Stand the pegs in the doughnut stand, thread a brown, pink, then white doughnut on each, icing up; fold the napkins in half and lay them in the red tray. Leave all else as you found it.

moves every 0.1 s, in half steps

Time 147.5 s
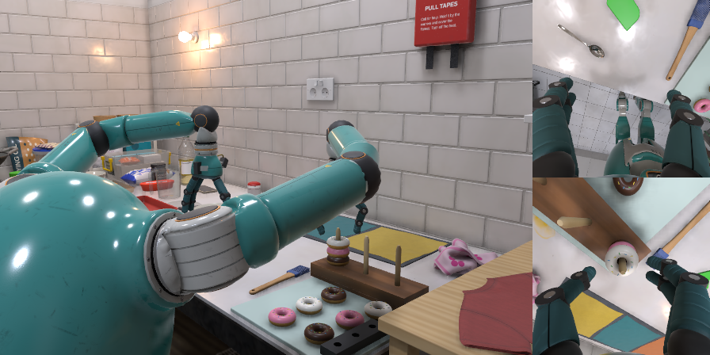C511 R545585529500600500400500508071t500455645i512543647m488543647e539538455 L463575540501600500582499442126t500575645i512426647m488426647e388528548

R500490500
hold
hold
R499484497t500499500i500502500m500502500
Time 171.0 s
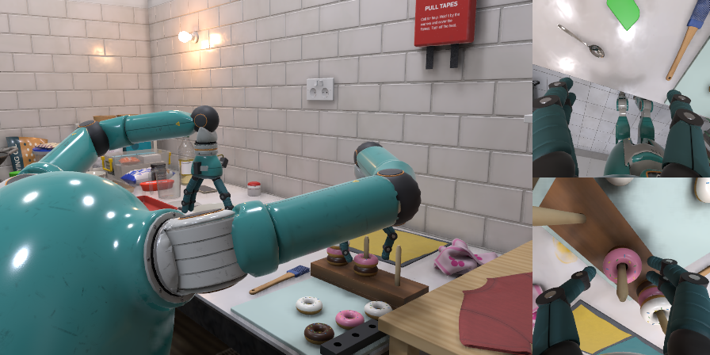C511 R559596512500600500400500500071t500455645i512544647m488544647e551544438 L463575540501600500582499442126t500575645i512426647m488426647e388528548

R500462500
R500454500
R500450500e493474502
R498454499e493474502
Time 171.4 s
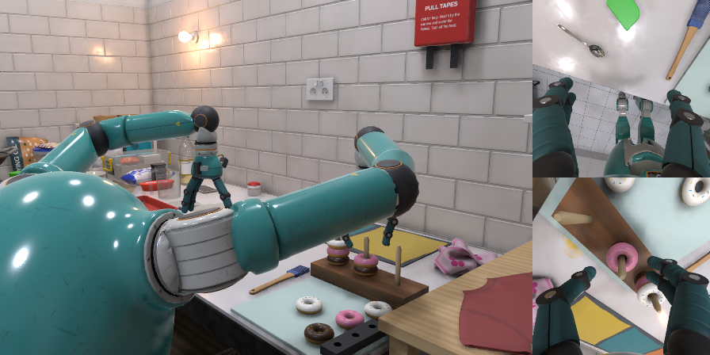C511 R559587512500600500400500500071t500455645i512544647m488544647e550539438 L463575540501600500582499442126t500575645i512426647m488426647e388528548

R500472500e495482503
Re497494501
hold
hold
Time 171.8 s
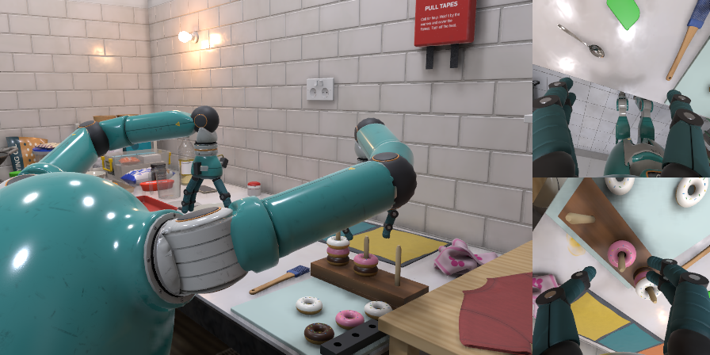C511 R559584512500600500400500500071t500455645i512544647m488544647e550537439 L463575540501600500582500442126t500575645i512426647m488426647e388529548

hold
hold
R501484498t500499500i500501500m500501500
R500470494
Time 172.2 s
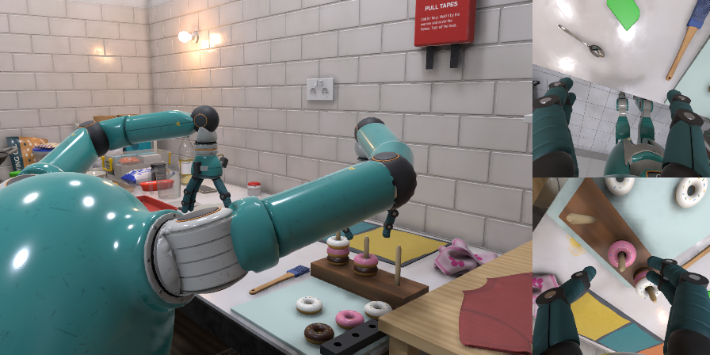C511 R559582511500600500400500500071t500455645i512544647m488544647e549537439 L463575540501600500582499442126t500575645i512426647m488426647e388528548

R498472476t500499500
R496488454i500501500
R498496436
R499500428
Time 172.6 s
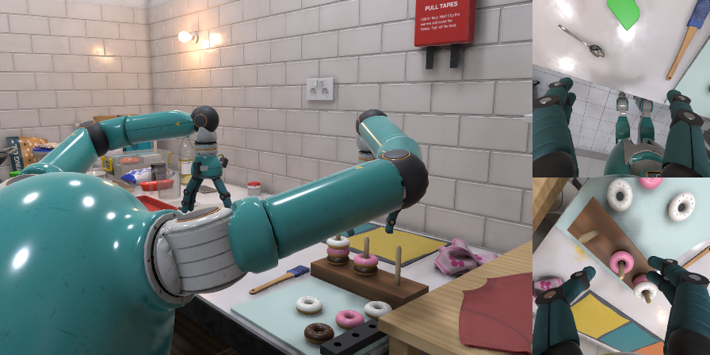C511 R559578503500600500400500500073t500454645i512545647m488544647e553535430 L463575540501600500582499442126t500575645i512426647m488426647e388529548

R498504430500504500500
R496508437500508500500
R497514453499516502500
R499522470499524502500
